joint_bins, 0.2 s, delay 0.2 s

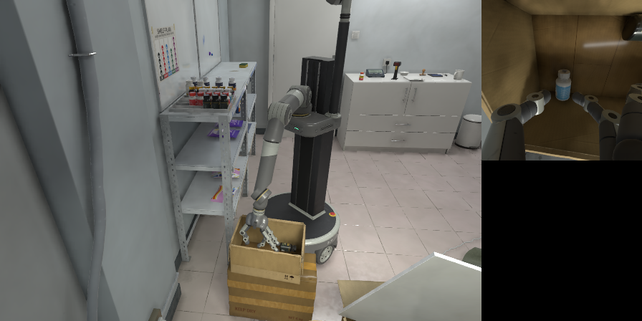R joints -30 82 -5 81 0 8 -103, 603 242 509, 20 2 -98, -61 78 -11, 40, tips 0 -33 176, 30 122 159, 0 30 178, -30 124 158. Torso joints 745. Base. Camera 1325 1140 1577, -53 -72 -46, -80 60 -3

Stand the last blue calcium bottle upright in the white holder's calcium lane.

129 132 128 123 127 129 128 67 128 128 128 128 128 128 128 128 128 128 128 128 128 128 128 128
